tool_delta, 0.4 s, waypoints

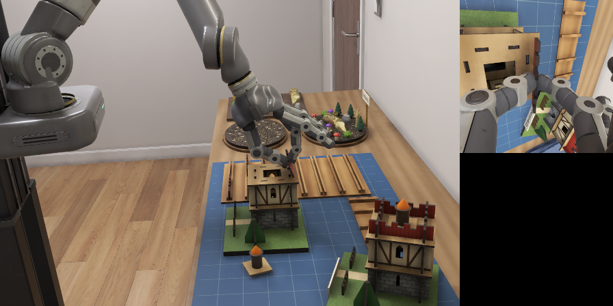R 90 444 1066, 44 90 -2, 89 -45 -3, 0, tips 0 -11 175, 30 95 176, 0 8 177, -30 96 176. Base. Camera 624, -3 37 93, 100 8 0

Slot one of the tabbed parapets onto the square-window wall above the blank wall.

R500495501t500519490i500500500m500470482r500500500
